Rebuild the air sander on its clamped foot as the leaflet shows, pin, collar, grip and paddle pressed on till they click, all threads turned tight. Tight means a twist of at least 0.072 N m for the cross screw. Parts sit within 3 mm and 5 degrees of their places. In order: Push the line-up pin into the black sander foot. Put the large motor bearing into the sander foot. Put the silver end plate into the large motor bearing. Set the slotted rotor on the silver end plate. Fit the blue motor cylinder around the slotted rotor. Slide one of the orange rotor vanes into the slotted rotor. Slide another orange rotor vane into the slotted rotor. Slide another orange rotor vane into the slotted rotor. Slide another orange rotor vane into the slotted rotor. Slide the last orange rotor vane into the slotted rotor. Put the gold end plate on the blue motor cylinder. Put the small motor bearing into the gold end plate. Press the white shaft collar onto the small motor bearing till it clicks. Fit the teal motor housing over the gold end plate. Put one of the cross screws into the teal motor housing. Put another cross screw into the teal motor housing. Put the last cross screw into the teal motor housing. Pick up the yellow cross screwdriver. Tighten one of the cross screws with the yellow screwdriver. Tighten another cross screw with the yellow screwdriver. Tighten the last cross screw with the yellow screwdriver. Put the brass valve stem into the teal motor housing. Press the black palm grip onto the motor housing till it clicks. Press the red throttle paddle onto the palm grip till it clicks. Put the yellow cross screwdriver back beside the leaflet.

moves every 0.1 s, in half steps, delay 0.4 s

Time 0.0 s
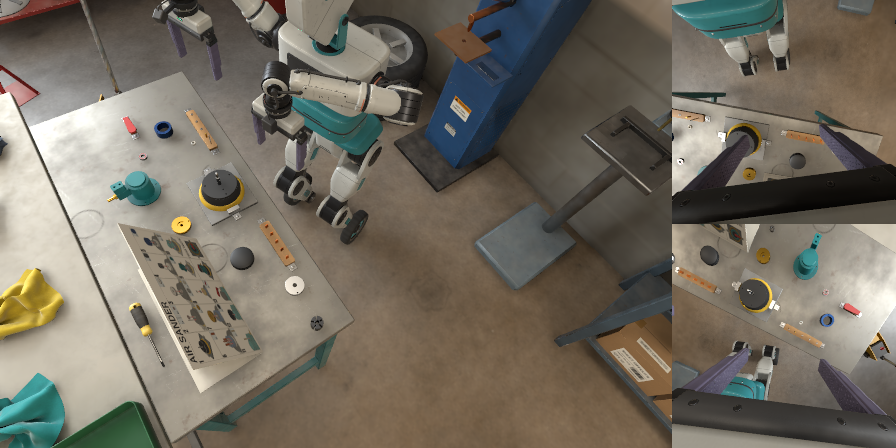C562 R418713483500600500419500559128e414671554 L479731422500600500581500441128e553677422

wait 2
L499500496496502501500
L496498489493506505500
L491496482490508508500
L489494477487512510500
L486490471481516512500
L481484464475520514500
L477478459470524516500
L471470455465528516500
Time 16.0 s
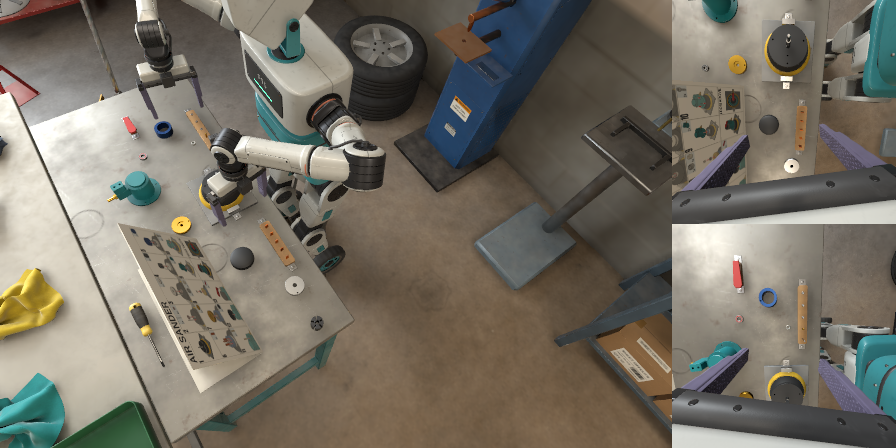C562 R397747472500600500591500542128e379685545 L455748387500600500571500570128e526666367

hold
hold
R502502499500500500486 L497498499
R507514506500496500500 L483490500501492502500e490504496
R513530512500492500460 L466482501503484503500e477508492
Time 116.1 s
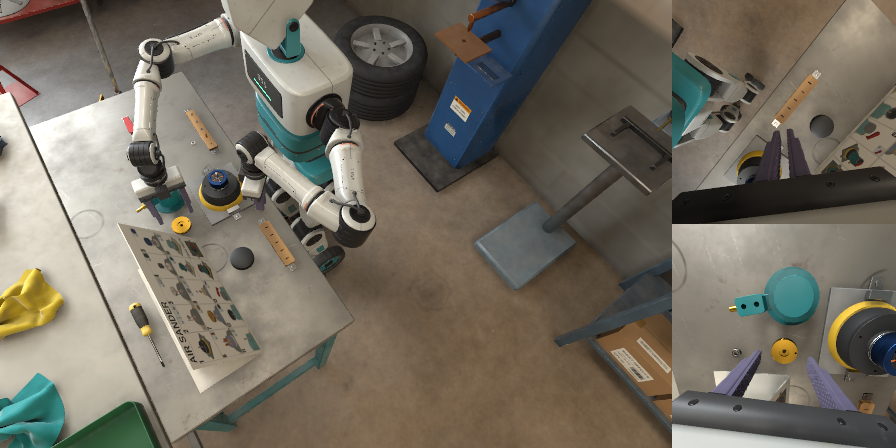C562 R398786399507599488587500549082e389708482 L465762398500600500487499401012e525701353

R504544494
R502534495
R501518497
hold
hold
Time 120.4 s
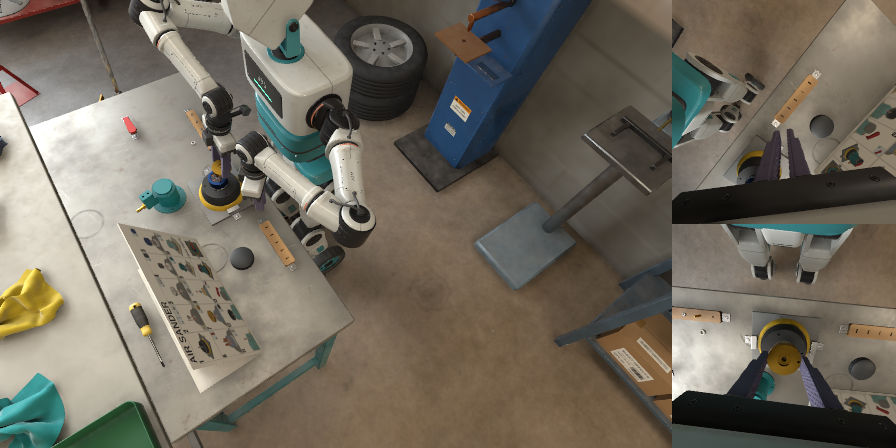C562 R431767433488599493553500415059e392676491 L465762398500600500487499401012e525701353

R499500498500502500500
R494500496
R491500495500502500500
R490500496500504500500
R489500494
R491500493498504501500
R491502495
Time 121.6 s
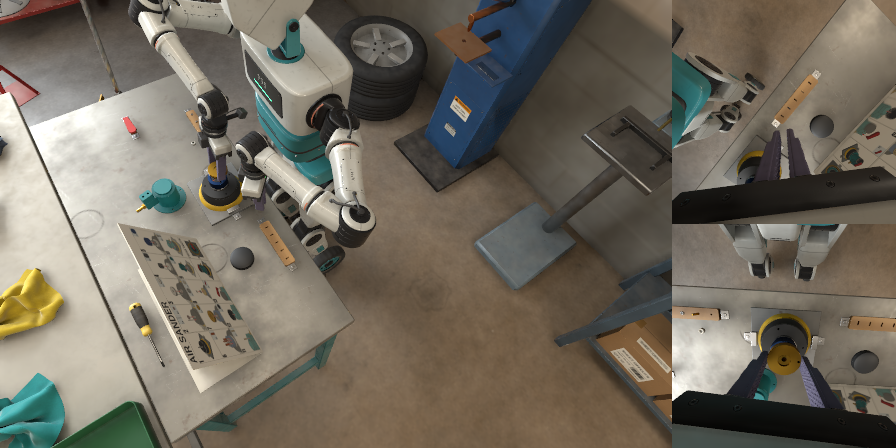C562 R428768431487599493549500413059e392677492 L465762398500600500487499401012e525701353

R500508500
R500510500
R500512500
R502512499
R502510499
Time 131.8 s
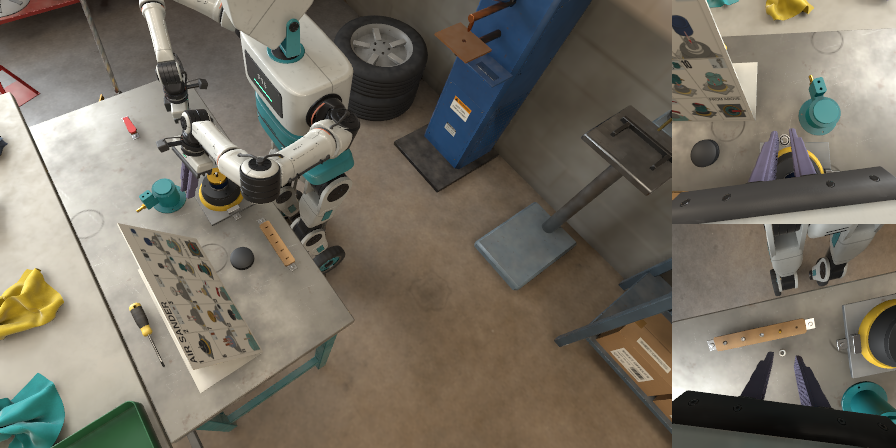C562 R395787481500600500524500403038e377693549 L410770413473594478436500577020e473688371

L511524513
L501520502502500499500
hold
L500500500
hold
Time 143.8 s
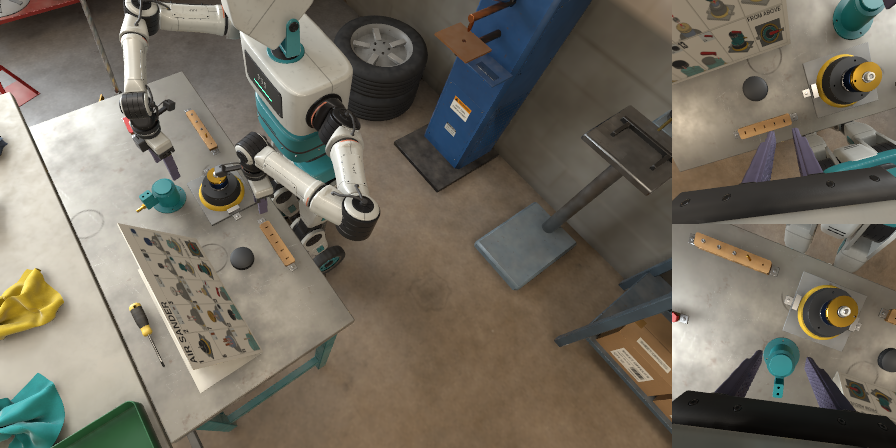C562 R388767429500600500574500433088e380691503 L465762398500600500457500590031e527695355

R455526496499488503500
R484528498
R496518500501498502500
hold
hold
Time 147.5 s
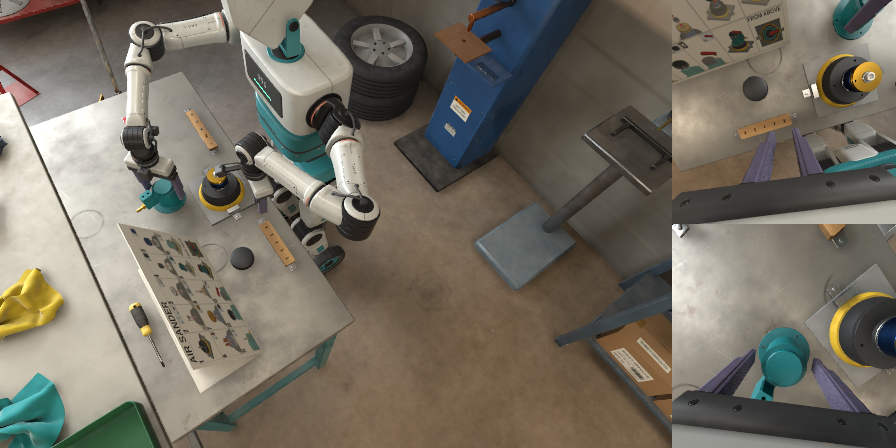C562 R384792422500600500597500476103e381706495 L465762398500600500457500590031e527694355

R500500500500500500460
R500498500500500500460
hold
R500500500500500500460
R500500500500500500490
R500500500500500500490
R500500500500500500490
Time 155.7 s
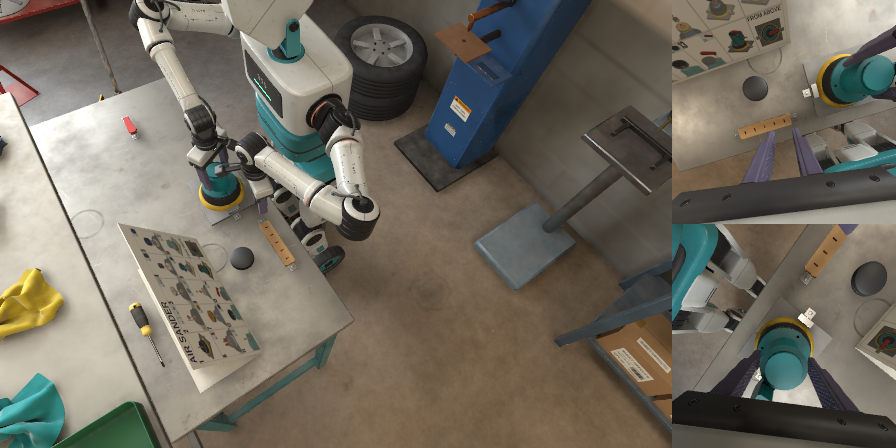C562 R427777430500600500456500410084e392679490 L465762398500600500457500590031e527695355

R500452500
R498424501
R496410510500500500490
R482422542500498500500
R466450578500494500479
R456480601500492500500
R453502609502490499467
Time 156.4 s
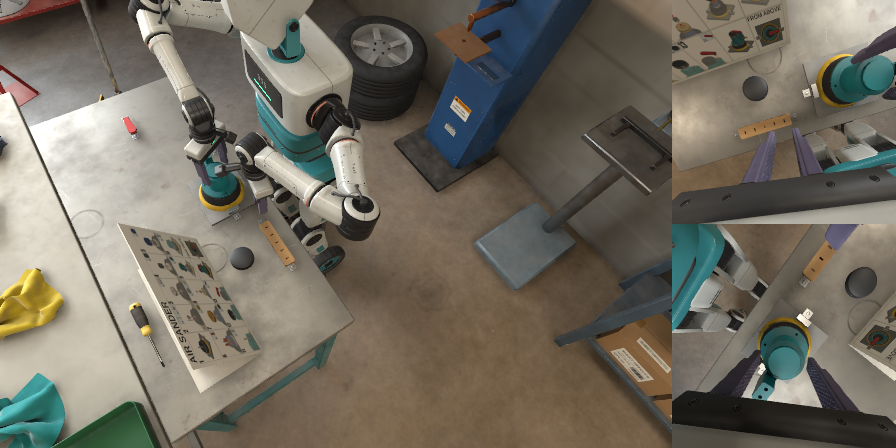C562 R426767431500600500456500410084e392675493 L465762398500600500457500590031e527695355

R452510612502490499500
R450510612502492499489
R451512614502492499500e490526627
R453512614503490501489
R453514614503490501500
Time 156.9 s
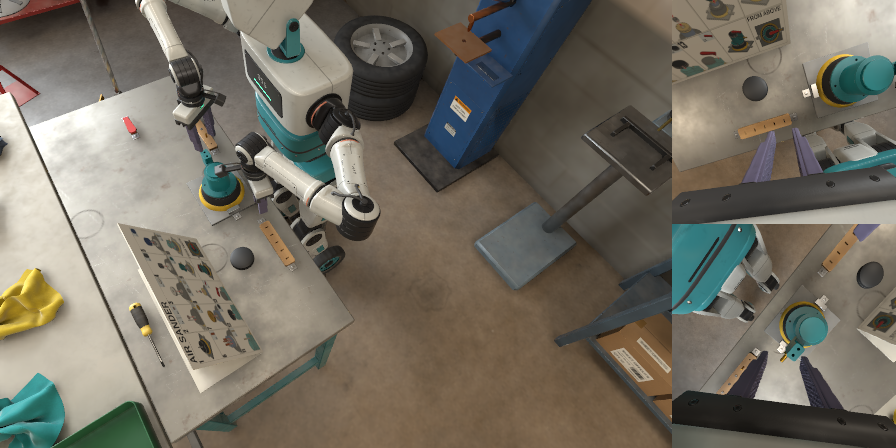C562 R418756451500600499461499408051e386670517 L465762398500600500457500590031e527695355

R452524607503492501495
R461556586503494501500
R474588560504496500500
R488602529
R497598510
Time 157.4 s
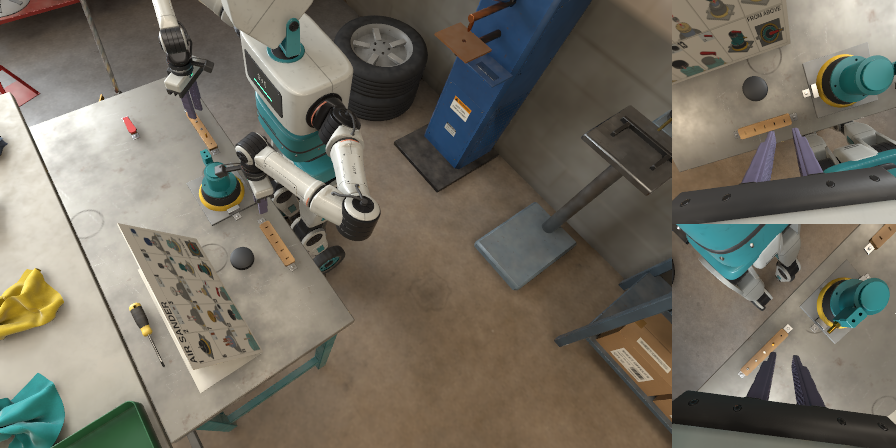C562 R405759482500600498469499405029e384680555 L465762398500600500457500590031e527695355

R501576502
R500550500
R500524500
hold
hold
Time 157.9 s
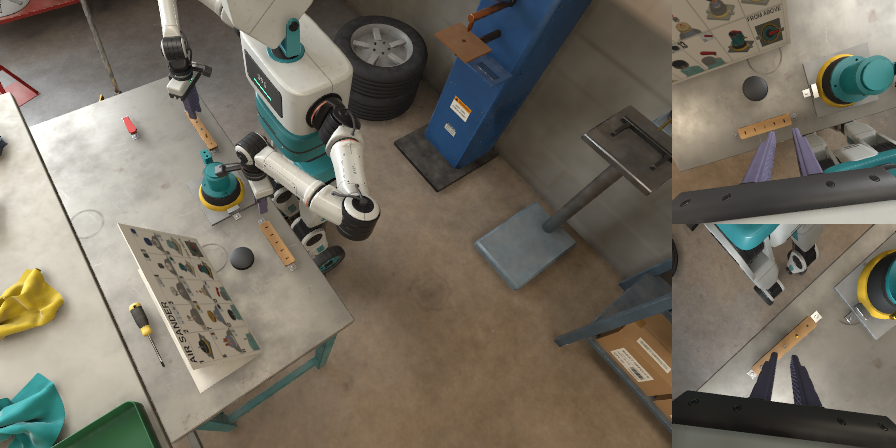C562 R399781496501600500472500404024e384696568 L465762398500600500457500590031e527695355

hold
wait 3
R498520501
R497540499498498501500e495530498
R499546498e494536500
R500540500500500500500e494530496
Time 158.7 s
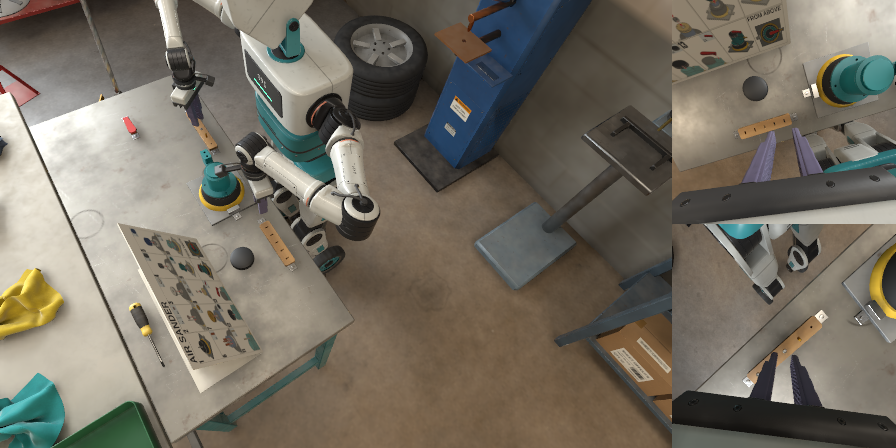C562 R399787496500600500472500404024e383698566 L465762398500600500457500590031e527694355

R500524500e495514493
Re498502501
hold
hold
hold
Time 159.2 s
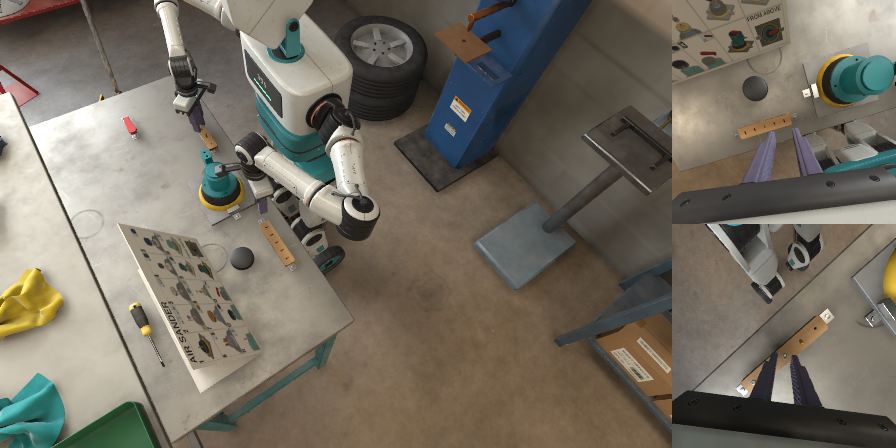C562 R399796496500600500473500404024e381704565 L465762398500600500457500590031e527695355

R500500500500500500476
hold
hold
hold
hold
hold
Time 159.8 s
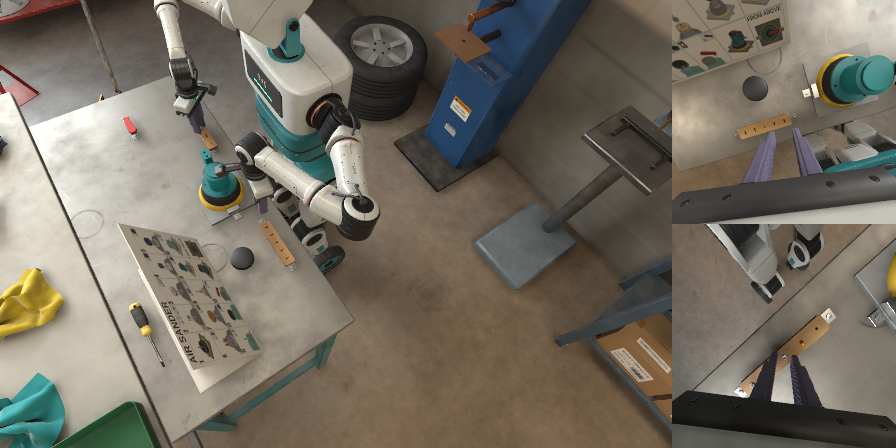C562 R399797496500600500473500404024e381705565 L465762398500600500457500590031e527694355

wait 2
R500480500
R500456500
R499432498
R501414493
R506404476502496499500e499456486
R510404455502492499500e489442455
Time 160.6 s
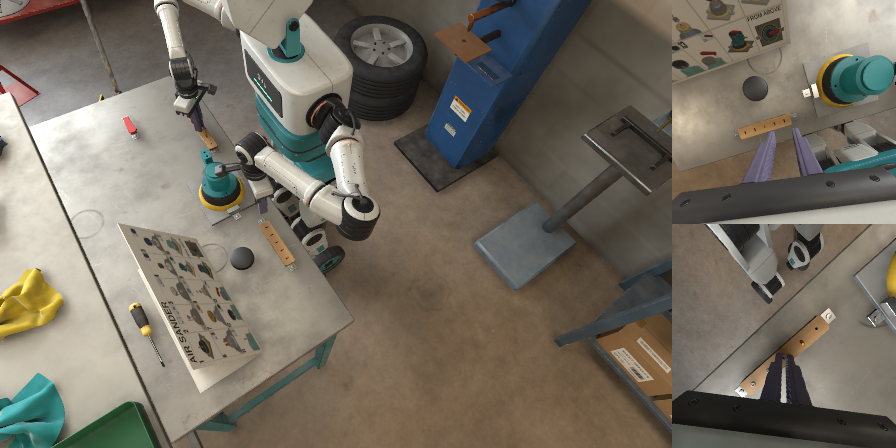C562 R399796496500600500473500404008e382704565 L465762398500600500457500590031e527694355

R517418429502488499500e480438422
R522438409500484500500e478442397
R523454396499484498500e483450386
R524462393499484498500
R526466393498482501500
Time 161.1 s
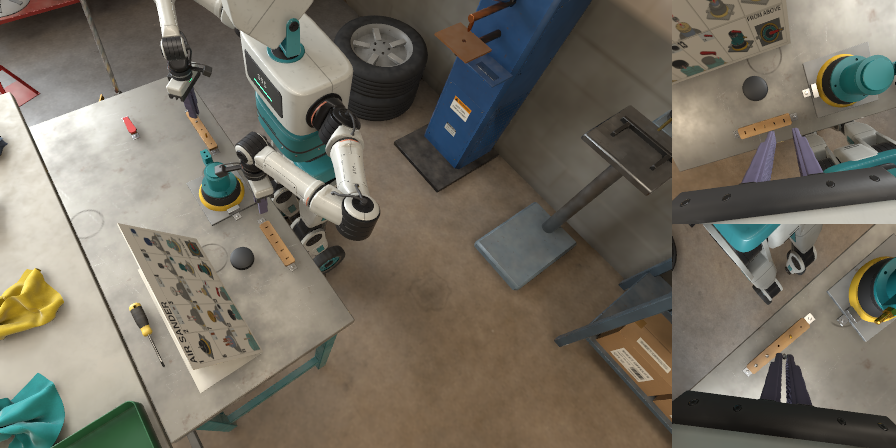C562 R400772491500600500475500403008e382694563 L465762398500600500457500590031e527695355

R525466391498482501500
R524464392497482499500
R524468392497482499500
R524484393498482501500
R524506398498484501500
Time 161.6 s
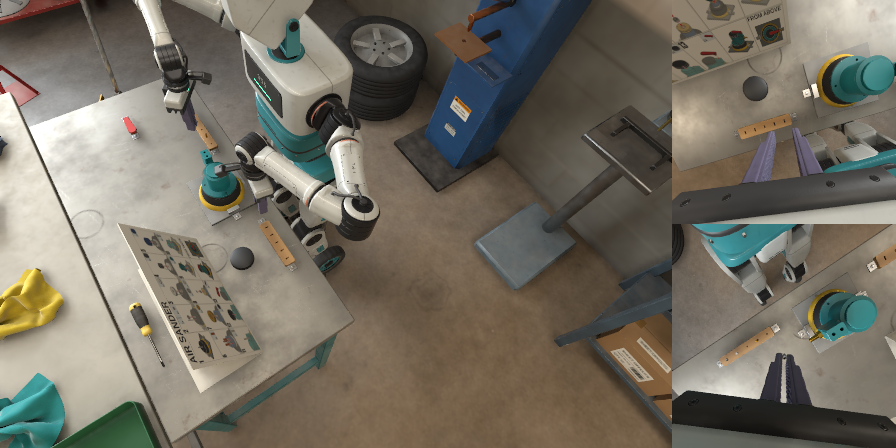C562 R406759463500600501491501400008e379681532 L465762398500600500457500590031e527695355

R516548422498488501500
R509588451498492501500
R502600478496496500500
R498592494e493538488
R497572503
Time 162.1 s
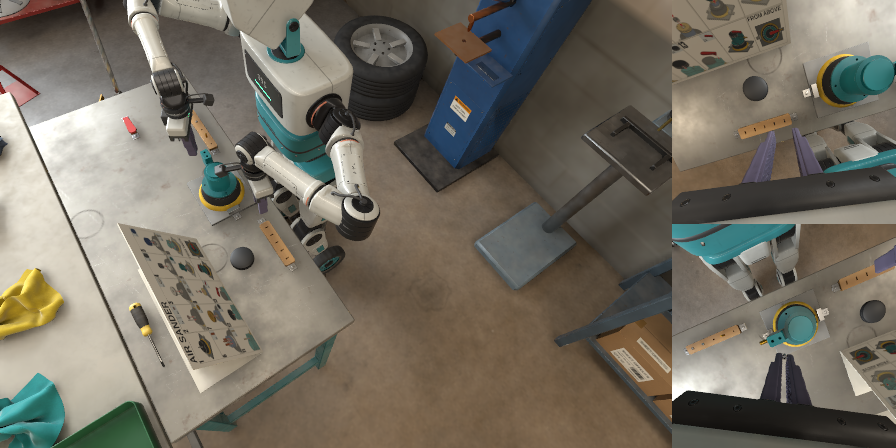C562 R413753434500600501508501400008e385680503 L465762398500600500457500590031e527695355

R499548503
R498524501
hold
R500500500
hold
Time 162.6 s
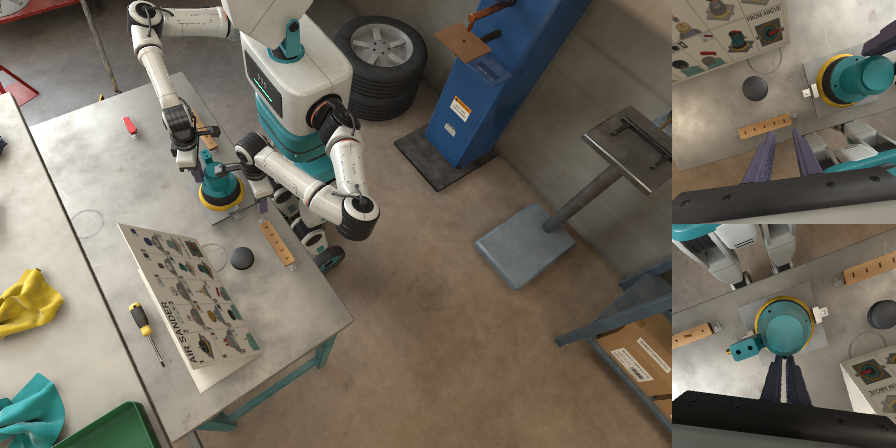C562 R414776427500600500511500401008e385690494 L465762398500600500457500590031e527695355

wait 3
R503502501
R504506500
R504508500
R503508501
R503508501
R500508500
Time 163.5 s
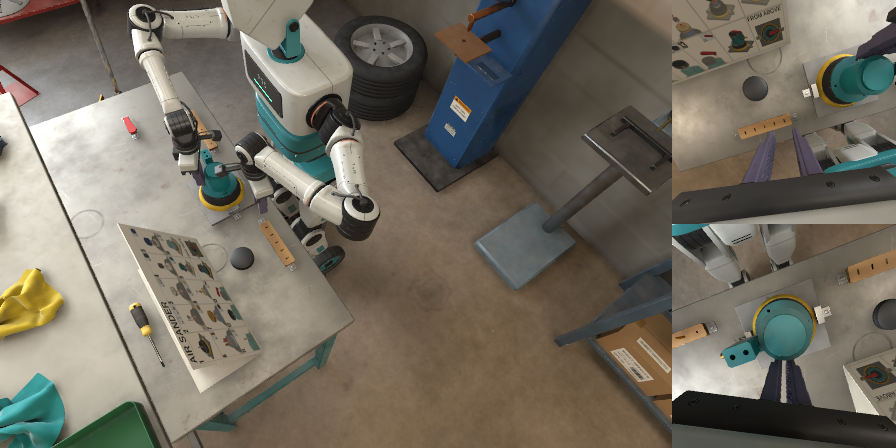C562 R414779427500600500511500401008e384692494 L465762398500600500457500590031e527695355

R500510500
R500512500
R500500500
hold
hold
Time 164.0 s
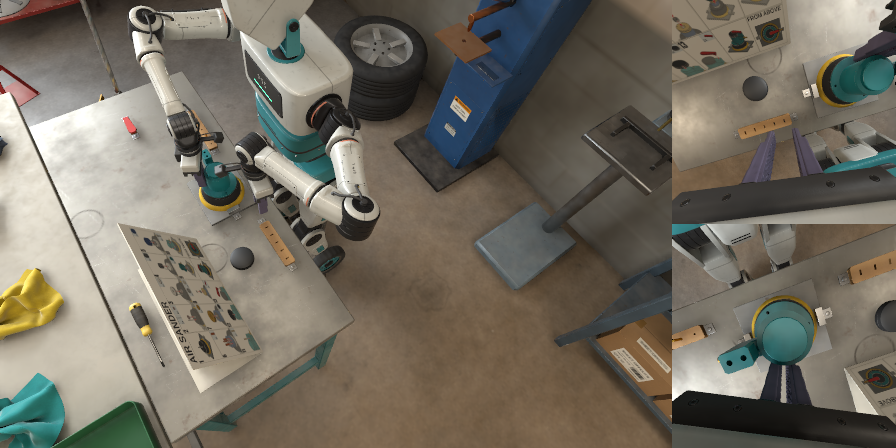C562 R415781427500600500511500401008e384693493 L465762398500600500457500590031e527695355

hold
hold
hold
R499502498
R499502498503500501500
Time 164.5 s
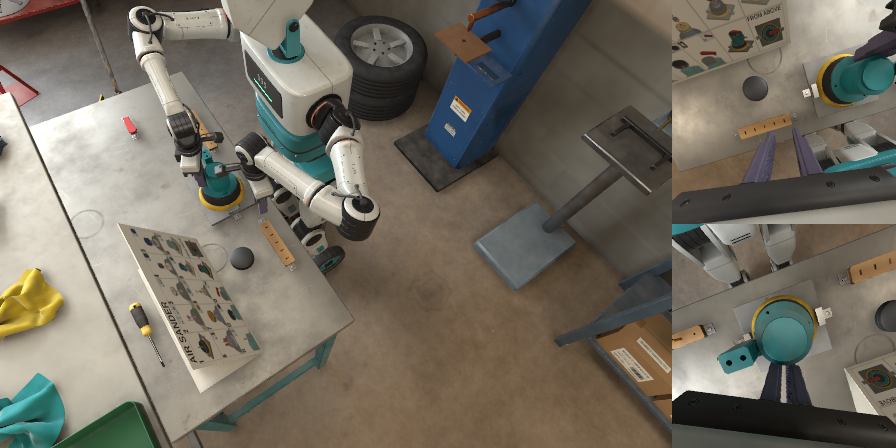C562 R415781427500600500511500401008e384693493 L465762398500600500457500590031e527695355

hold
hold
R500504500
R501504502
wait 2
R499504503
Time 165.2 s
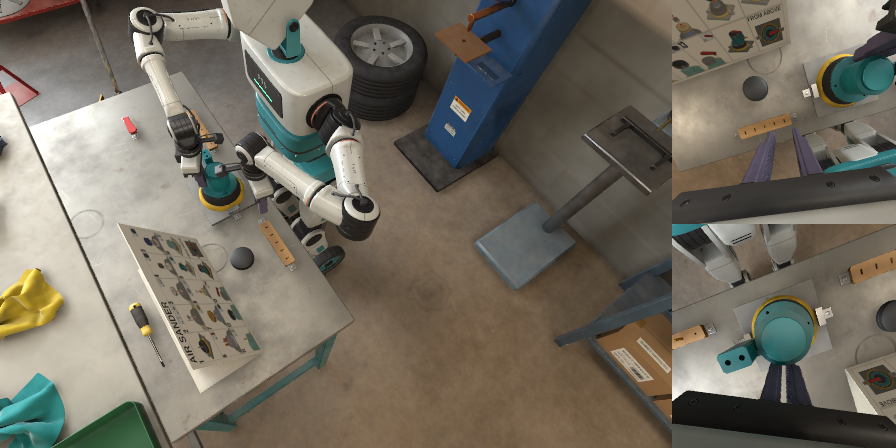C562 R415781427500600501511501401008e385693492 L465762398500600500457500590031e527695355

hold
hold
R498504501
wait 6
R499508503
R499510503
R499512503500500500500
R499516503
R498500501
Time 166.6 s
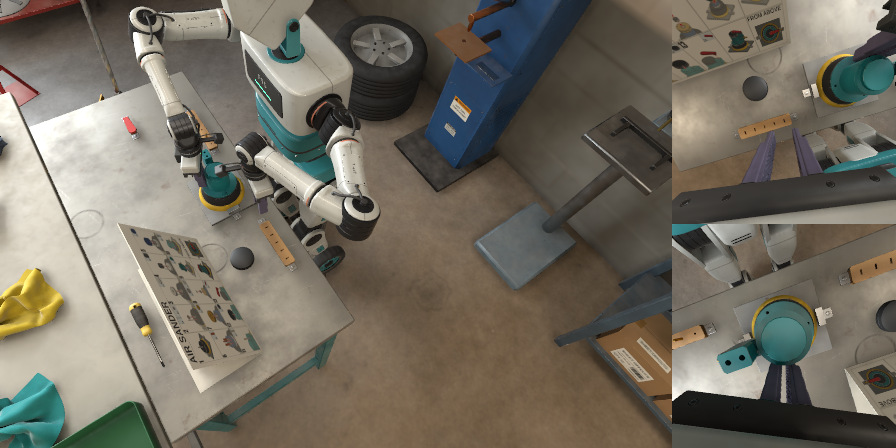C562 R415781427500600501511501401008e385693492 L465762398500600500457500590031e527695355

hold
hold
hold
hold
hold
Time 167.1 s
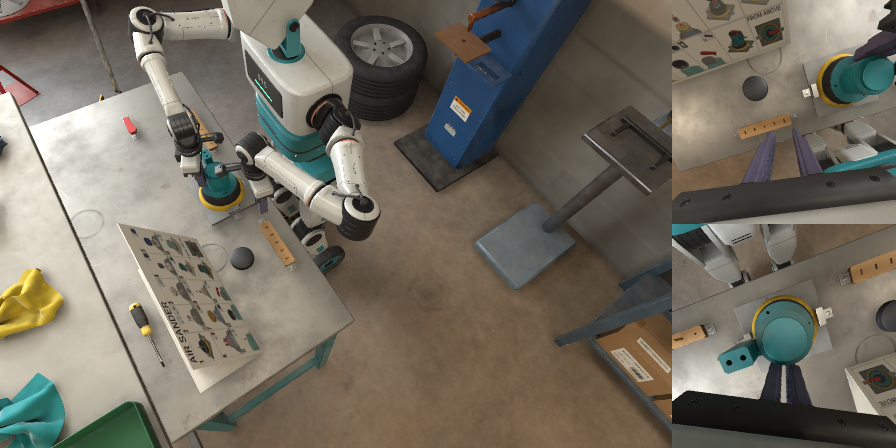C562 R415781427500600500511500401008e385693493 L465762398500600500457500590031e527695355

R500502500
R499504498497500499500
R501504497
R504504499
R504504500
hold
R501504504
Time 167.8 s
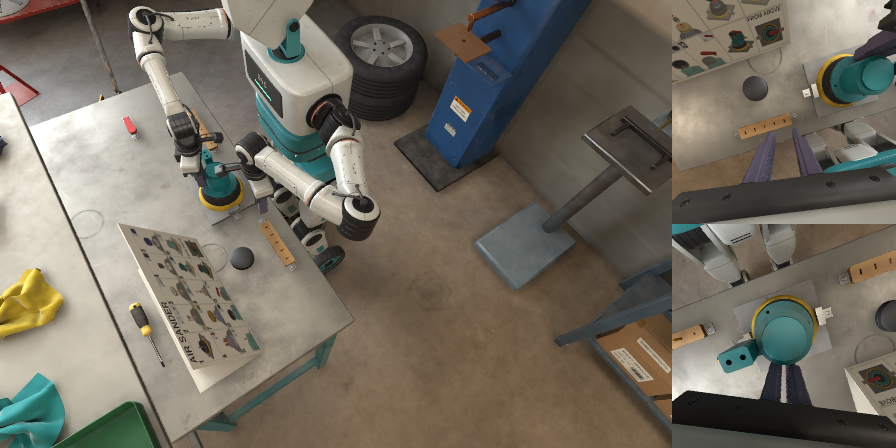C562 R415781427500600500511500401008e384693493 L465762398500600500457500590031e527695355

hold
R500504504
R498504505
R497504503
R497504499
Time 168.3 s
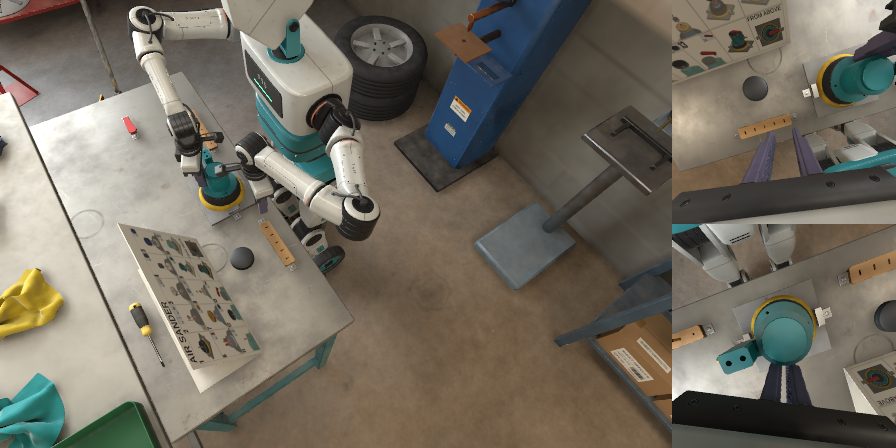C562 R415781427500600499511499401008e384693493 L465762398500600500457500590031e527695355

hold
R499504498
hold
R502504499
hold
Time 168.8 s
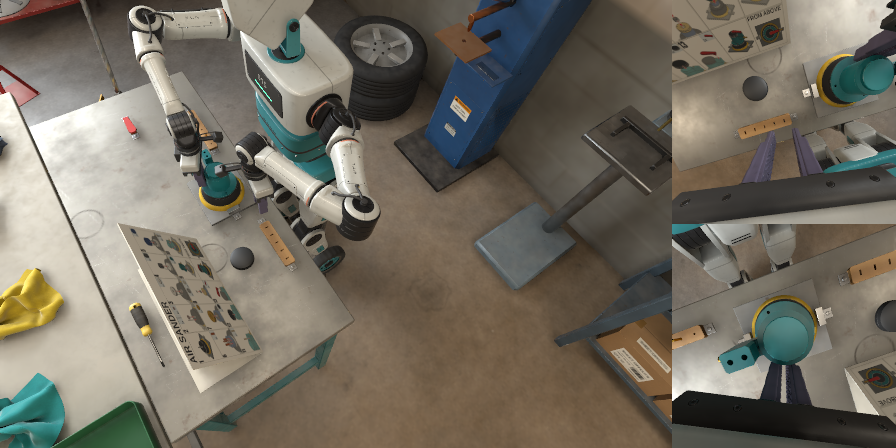C562 R415781428501600499511499401008e384693494 L465762398500600500457500590031e527695355

hold
hold
R502508499
R504510499
R504512499
R500500500
R502500499
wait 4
R499502498503500501500
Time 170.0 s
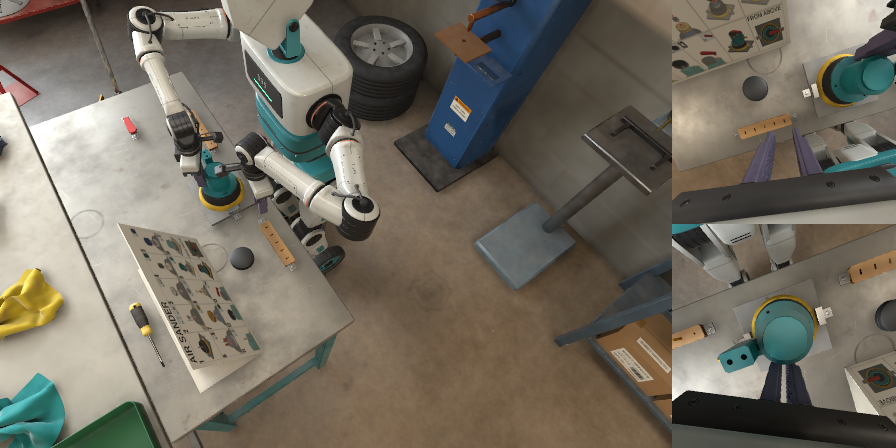C562 R415781427500600499511499401008e384693493 L465762398500600500457500590031e527695355

R499504496
R501504497
R502504499
R504504500
R505504502
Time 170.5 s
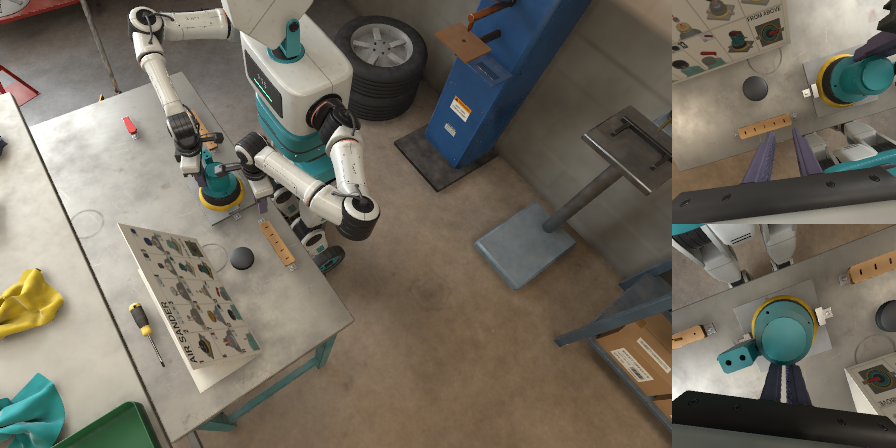C562 R415781427500600501511501401008e385693493 L465762398500600500457500590031e527695355

R502504506
hold
R499504507
R498504505
R496504501
R496504500
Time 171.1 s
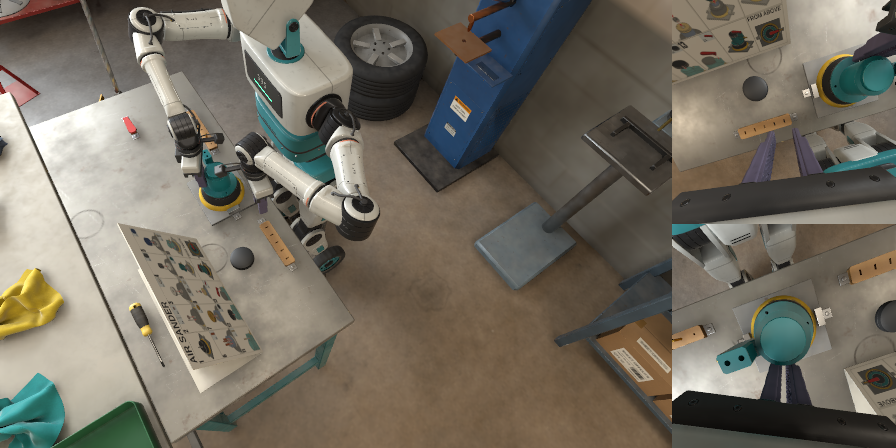C562 R415781427500600500511500401008e385693492 L465762398500600500457500590031e527695355

R497504497
R499504496
R499504498
R501504502
hold
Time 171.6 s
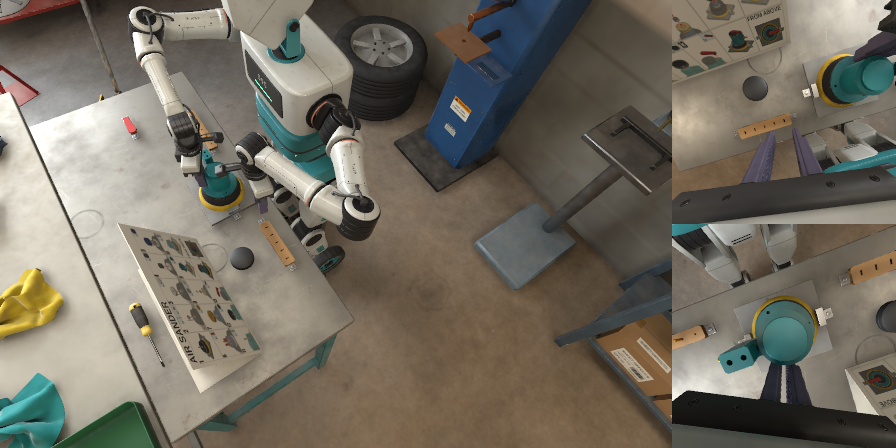C562 R415781428500600500511500401008e385693493 L465762398500600500457500590031e527695355

hold
hold
R501506502
R501508502
R501510502
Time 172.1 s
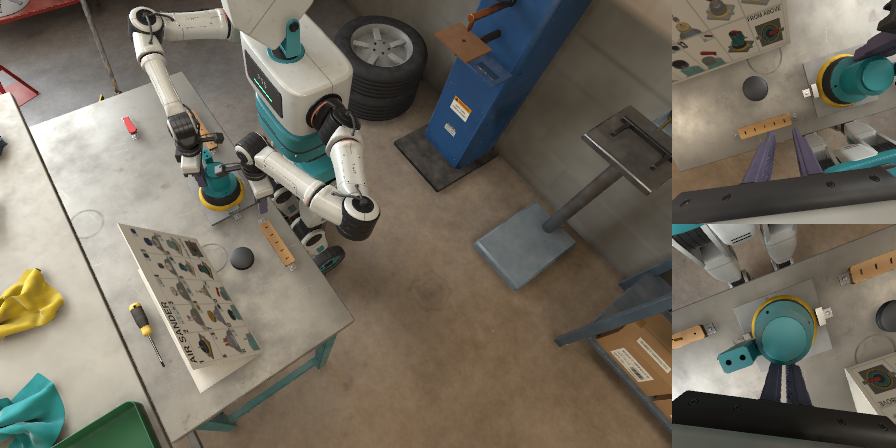C562 R415781427500600500511500401008e385693493 L465762398500600500457500590031e527695355

R501514502
R500500500500500500500
hold
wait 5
R500498500502500499500
R501496502
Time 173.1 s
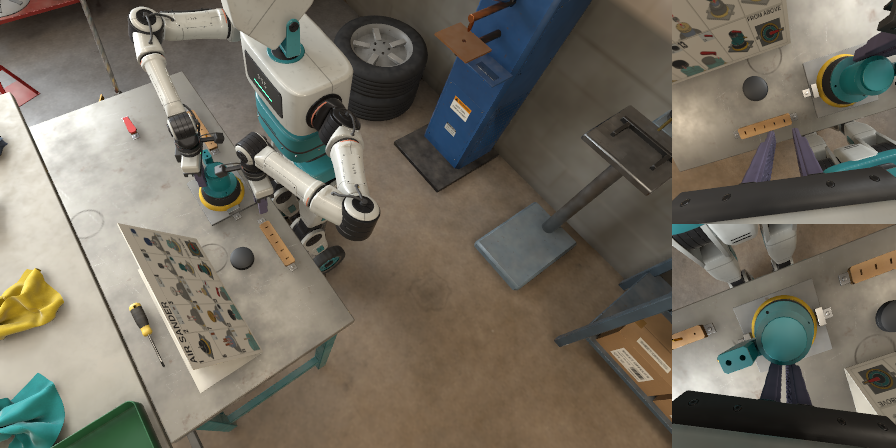C562 R415781427500600500511500401008e385693493 L465762398500600500457500590031e527695355

R498496501
R496498500
R496502500
R497504499
R498506501
R500510500
R500512500
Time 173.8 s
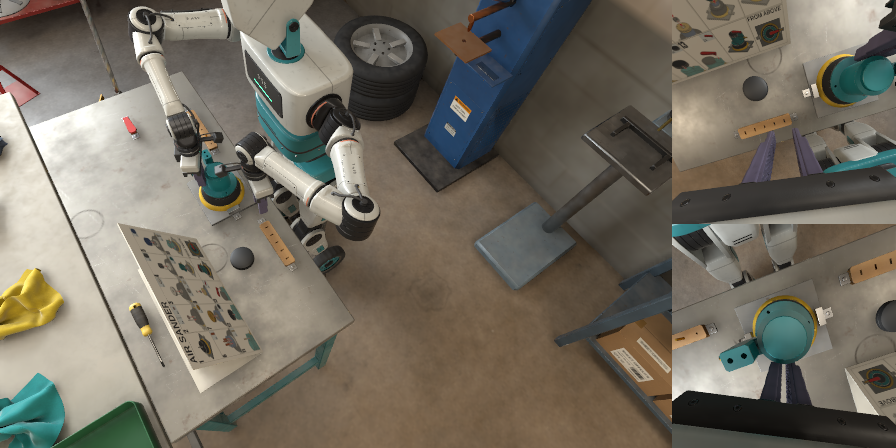C562 R415781427500600501511501401008e385693493 L465762398500600500457500590031e527695355

R500512500
hold
R500500500
R501500502
hold
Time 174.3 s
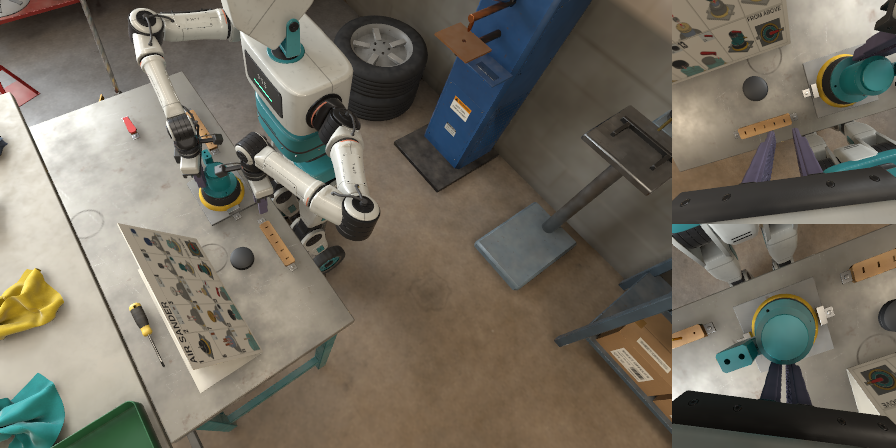C562 R414783427500600501511501401008e385694492 L465762398500600500457500590031e527695355

hold
hold
hold
R501500502500500500510
R501500502500500500508
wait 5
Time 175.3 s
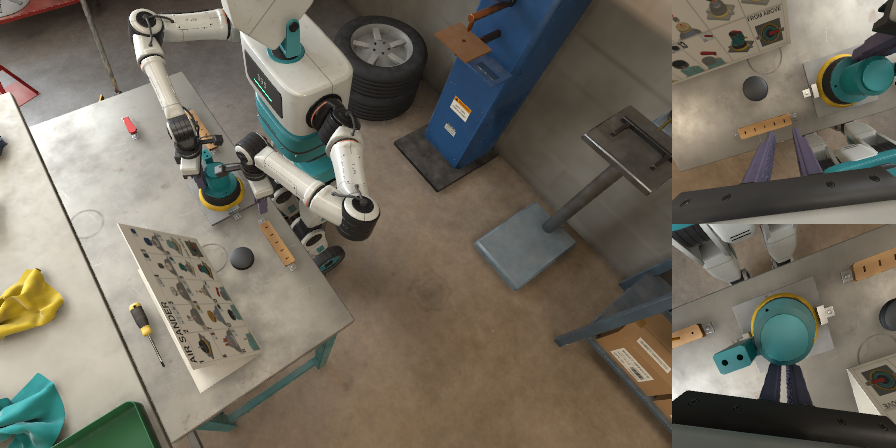C562 R414783427500600501511501401018e384694492 L465762398500600500457500590031e527695355

hold
R500480500
R500456500
R500430500
R501410502499498498500
R497398508499496498500
R493398520500490500500
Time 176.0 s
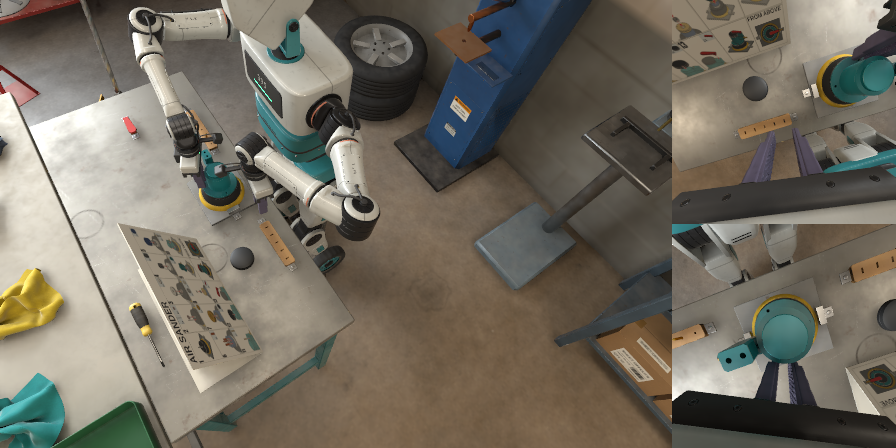C562 R414780427500600501511501401016e384693493 L465762398500600500457500590031e527695355

R487424553500472500500
R478460586500456500503
R470500602500448500500
R469526607502444499504
R471538606502444499500
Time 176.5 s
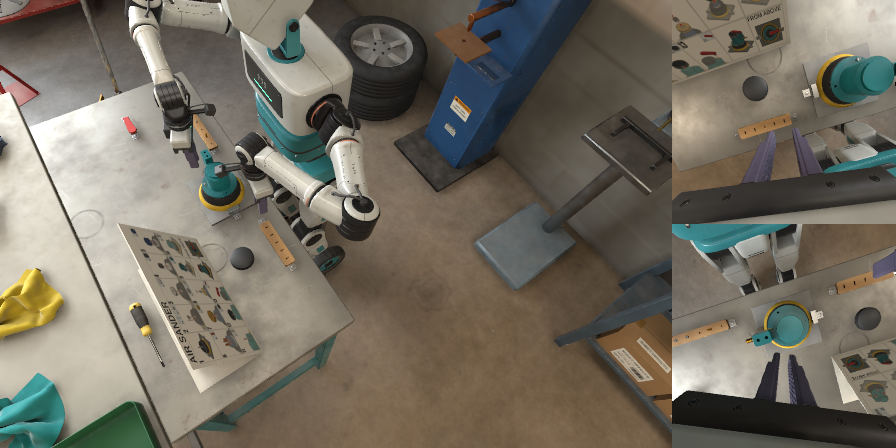C562 R413755431500600499518499402016e385682499 L465762398500600500457500590031e527695355

R471540606503444501500
R470540609503444501500e494534610
R470540609502446499503
R471538606502446499500
R471538606503444501500
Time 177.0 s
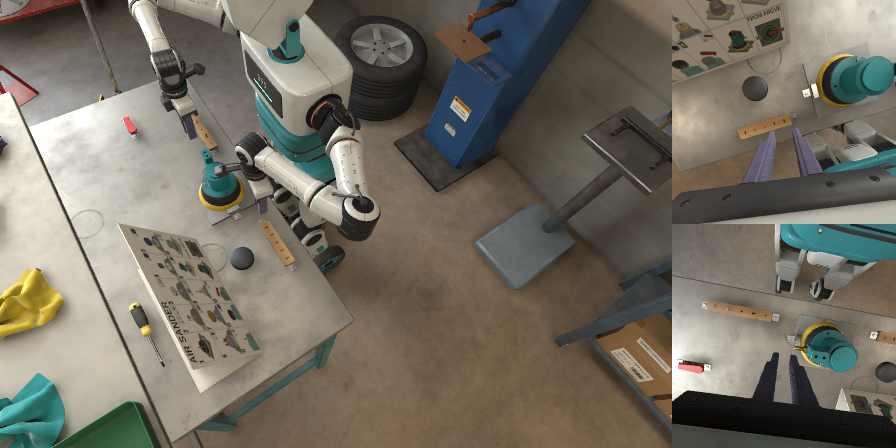C562 R405758459500600499564499423020e377686526 L465762398500600500457500590031e527695355

R472544604503446501500
R473550595500450500500
R481564570500462500500
R489574543503476501500
R495564519
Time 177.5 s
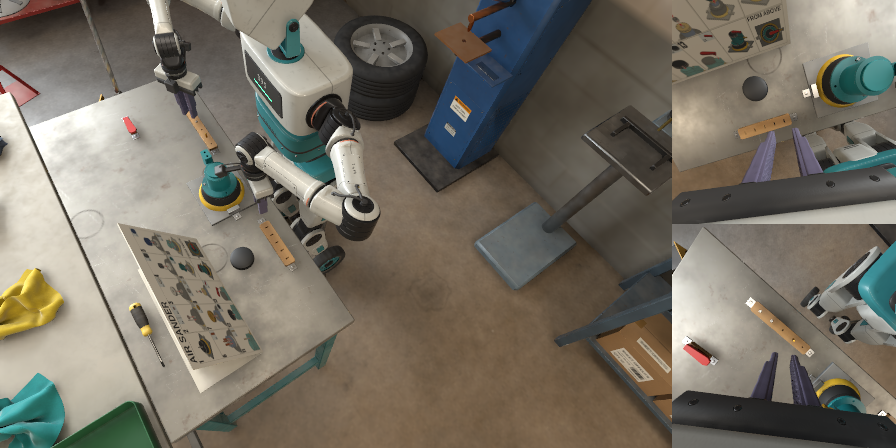C562 R398769489500600499594500466023e380698559 L465762398500600500457500590031e527695355

R498544505
R498522501500500500500e499500496
R500506500e499494498
hold
hold
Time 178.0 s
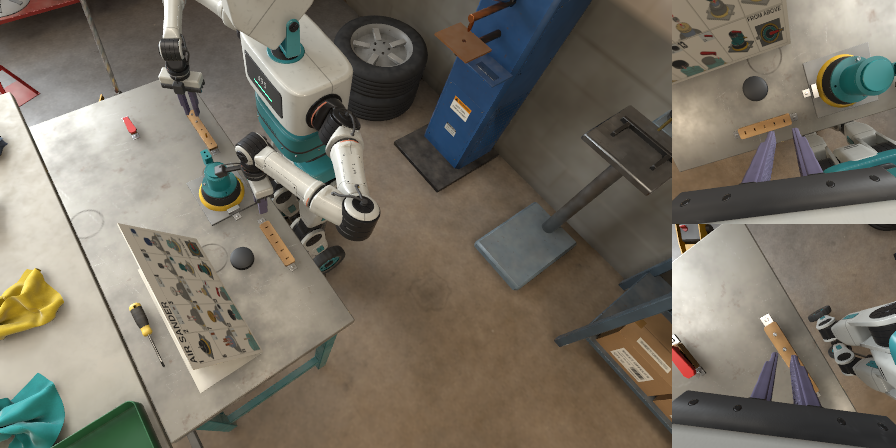C562 R394786502500600500599500490023e389709577 L465762398500600500457500590031e527695355

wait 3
R501520497
R501540497
R500546500
R500540500
R502524499
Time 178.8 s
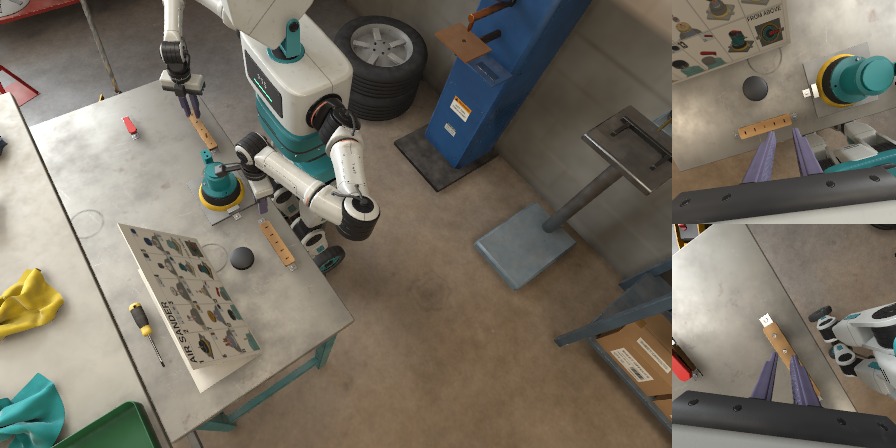C562 R394787502500600500599500490023e389708577 L465762398500600500457500590031e527695355

hold
R500500500
R500498500500500500477
hold
R500500500
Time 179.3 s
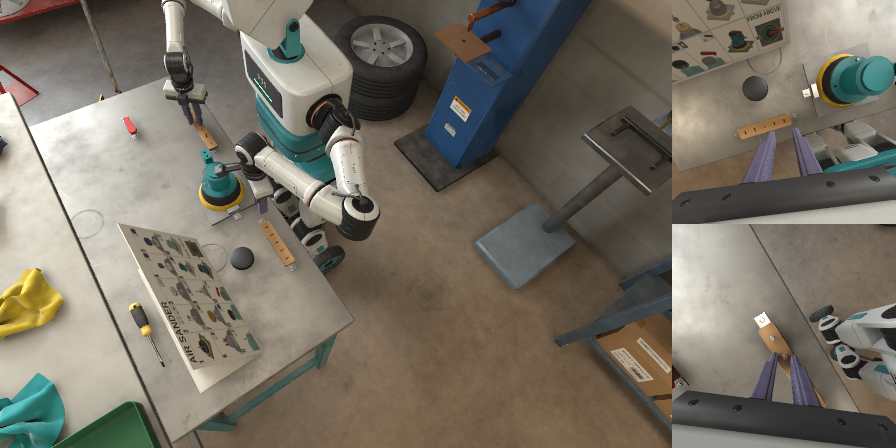C562 R394797502501600500599499490023e387711575 L465762398500600500457500590031e527695355

hold
hold
hold
hold
hold
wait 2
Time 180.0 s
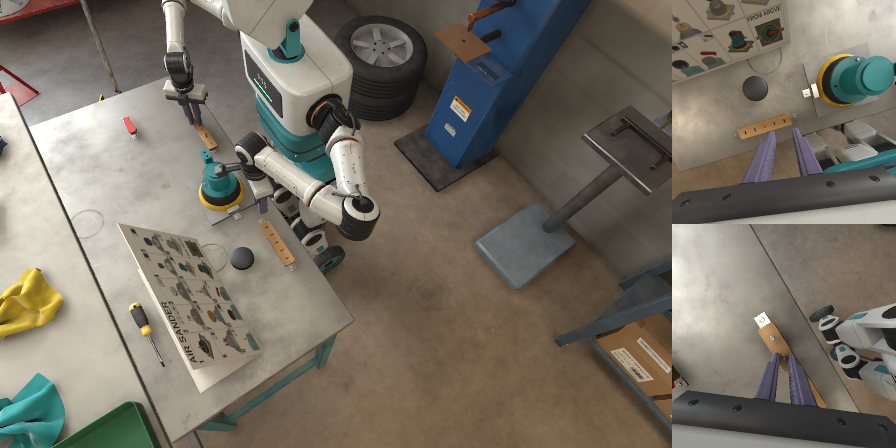C562 R394797502500600500599500490008e387711575 L465762398500600500457500590031e527695355

R500480500
R500458500
R500432500501500502500
R501414497
R506402487500498500500
R515398473500494500500e484458472
R527412448502488499500e465446434
